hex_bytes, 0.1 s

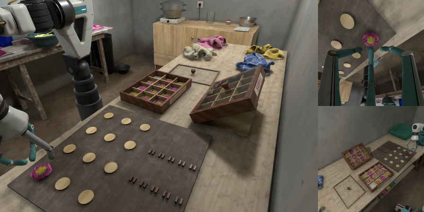R -353 411 375, -7 94 33, -95 -17 26, 60, tips 0 -39 199, 35 20 199, 27 -15 166. Base. Camera 472, -1 56 83, 100 1 0

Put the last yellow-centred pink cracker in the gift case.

800800800800800800A26800800800800800800800800800800800800
